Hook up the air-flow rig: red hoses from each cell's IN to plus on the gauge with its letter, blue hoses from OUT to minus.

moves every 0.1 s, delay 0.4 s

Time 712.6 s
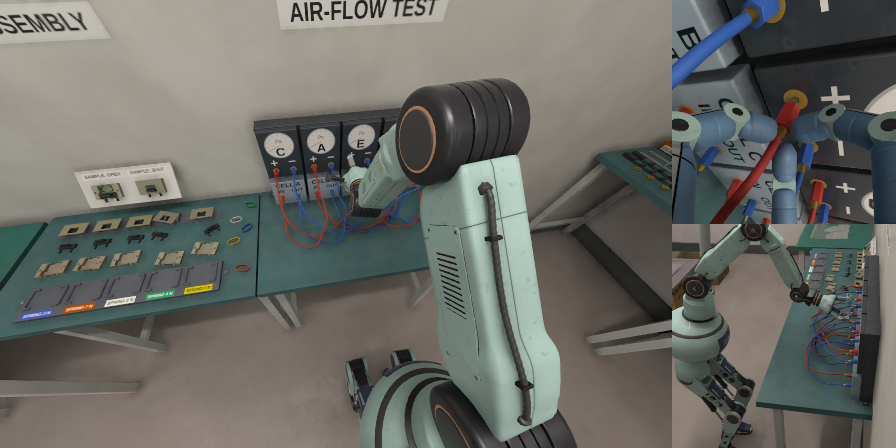C554 R516630412494533594567432529012t500486632i512507632m487507633e533534312 E490554

Rt500500499i496497500m501499499
Rt500505497i495497496m507496495
Ri495496495
hold
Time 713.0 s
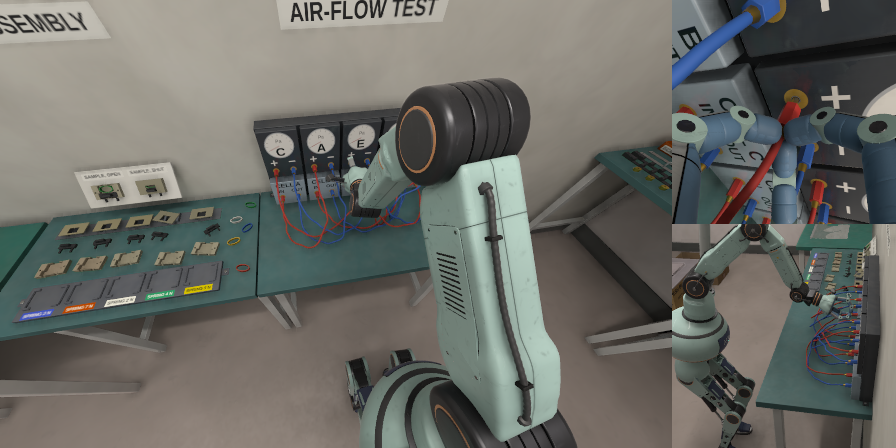C554 R516630411494534594567432529004t500489633i507504633m490506634e533534312 E490554

Ri495497496
hold
hold
R500500502t500505497
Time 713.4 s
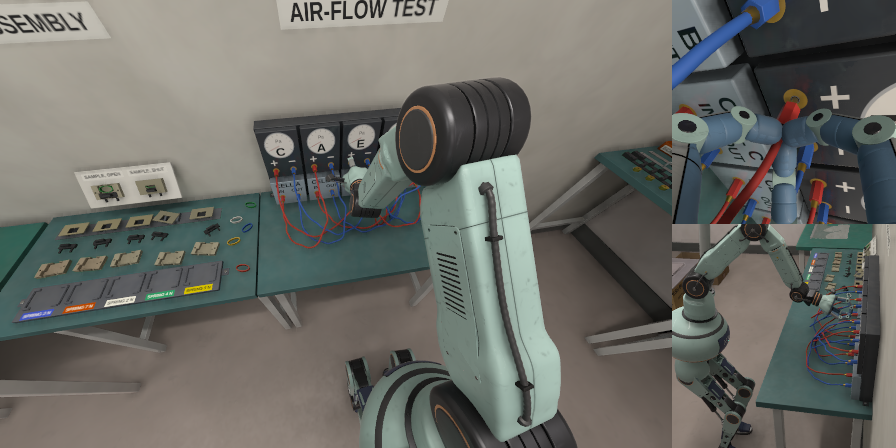C554 R516630411494533594567431529002t500490633i505503633m491506634e533534312 E490554

R500500505
R499500507
R498501511
R498501514t500506497i495497497m508495495
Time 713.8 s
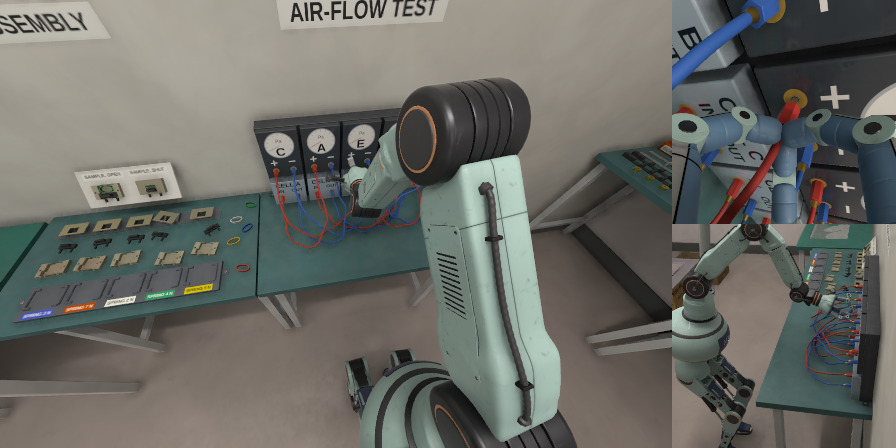C554 R516630411494533594567431529002t500490633i505503632m491506634e533534312 E490554

R498500516
R498500518t500508496i494497497m510495494
R497500521
R497502522t500509496i492496496m512494494
